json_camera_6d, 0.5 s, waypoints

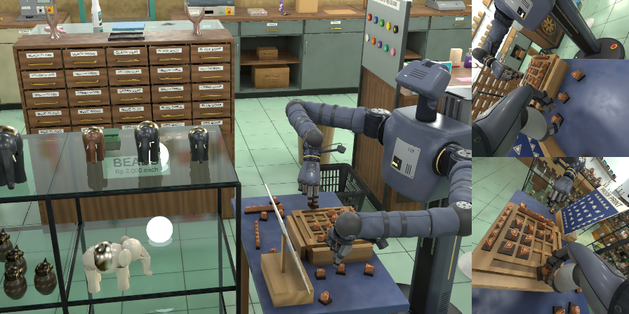R 273 154 1972, 0 92 39, -19 38 -90, 4, tips 14 37 124, 24 59 126, 6 53 125, -10 43 56, -22 42 51. L 304 312 1663, -23 85 48, -32 40 -86, 24, tips 15 -28 124, 24 -66 125, 7 -66 125, -10 -40 66, -22 -39 60. Camera 1828, 0 -91 -41
{"right": {"position": [0.273, 0.154, 1.972], "rotation": [0.981, 0.078, -0.177, -0.193, 0.382, -0.904], "gripper": 0.004, "thumb": [0.014, 0.037, 0.124], "index": [0.024, 0.059, 0.126], "middle": [0.006, 0.053, 0.125], "ring": [-0.010, 0.043, 0.056], "little": [-0.022, 0.042, 0.051]}, "left": {"position": [0.304, 0.312, 1.663], "rotation": [0.919, 0.353, -0.176, -0.318, 0.401, -0.859], "gripper": 0.024, "thumb": [0.015, -0.028, 0.124], "index": [0.024, -0.066, 0.125], "middle": [0.007, -0.066, 0.125], "ring": [-0.010, -0.040, 0.066], "little": [-0.022, -0.039, 0.060]}}

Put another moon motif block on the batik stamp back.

{"right": {"position": [0.257, 0.173, 1.927], "rotation": [0.912, 0.166, -0.374, -0.409, 0.355, -0.841], "gripper": 0.000, "thumb": [0.017, 0.049, 0.120], "index": [0.022, 0.049, 0.122], "middle": [0.006, 0.051, 0.124], "ring": [-0.010, 0.043, 0.056], "little": [-0.021, 0.041, 0.051]}, "left": {"position": [0.268, 0.368, 1.601], "rotation": [0.947, 0.309, 0.090, -0.047, 0.410, -0.911], "gripper": 0.023, "thumb": [0.015, -0.027, 0.124], "index": [0.024, -0.066, 0.125], "middle": [0.007, -0.066, 0.125], "ring": [-0.010, -0.040, 0.066], "little": [-0.021, -0.039, 0.060]}}
